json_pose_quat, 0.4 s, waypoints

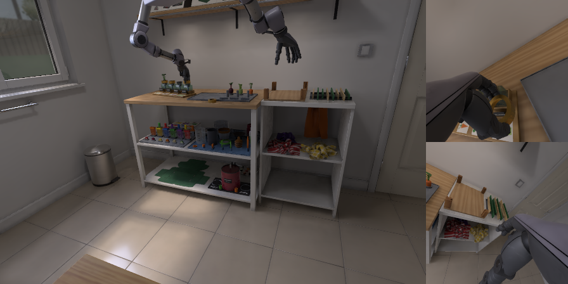R 353 -517 1131, 0 0 -100, 100 0 0, 96, tips 15 -12 123, 26 105 124, 5 106 125, -16 106 122, -40 102 103. L 276 348 989, 0 -1 -100, -73 -68 1, 52, tips 15 -11 125, 23 -78 125, 5 -77 125, -12 -43 56, -28 -40 51. Base. Camera -678 -1288 1206, 54 75 -37, 80 -60 -6
{"right": {"position": [0.353, -0.517, 1.131], "rotation": [0.001, -0.707, -0.707, 0.000], "gripper": 0.096, "thumb": [0.015, -0.012, 0.123], "index": [0.026, 0.105, 0.124], "middle": [0.005, 0.106, 0.125], "ring": [-0.016, 0.106, 0.122], "little": [-0.040, 0.102, 0.103]}, "left": {"position": [0.276, 0.348, 0.989], "rotation": [0.004, 0.916, -0.401, 0.001], "gripper": 0.052, "thumb": [0.015, -0.011, 0.125], "index": [0.023, -0.078, 0.125], "middle": [0.005, -0.077, 0.125], "ring": [-0.012, -0.043, 0.056], "little": [-0.028, -0.040, 0.051]}, "base": [0.000, 0.000, 0.000]}

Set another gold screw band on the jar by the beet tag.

{"right": {"position": [0.354, -0.517, 1.131], "rotation": [0.000, -0.707, -0.707, 0.000]}, "left": {"position": [0.287, 0.426, 1.004], "rotation": [0.000, 0.997, -0.082, 0.001], "gripper": 0.037, "thumb": [0.017, -0.030, 0.123], "index": [0.022, -0.069, 0.124], "middle": [0.005, -0.068, 0.123], "little": [-0.027, -0.039, 0.051]}}
